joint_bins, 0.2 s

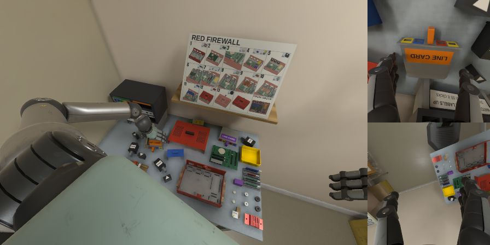R joints 153 53 -126 131 -81 37 70, 384 -271 1329, 0 0 -100, 0 100 0, 126, tips 0 -75 145, 23 74 147, 0 74 147, -23 74 147. L joints 13 76 -45 105 -51 -31 42, 411 478 920, 22 13 -97, -50 86 0, 126, tips 0 76 145, 23 -74 147, 0 -74 147, -23 -74 146. Torso joints 930. Base. Camera 119 44 1652, 53 36 -77, 56 -83 0

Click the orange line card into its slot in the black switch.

128 128 128 128 128 128 128 255 128 128 128 128 128 128 128 128 128 128 128 128 128 127 128 127 128 128 127 255 128 128 128 128 128 128 128 128 128 128 128 128 128 128 128 128
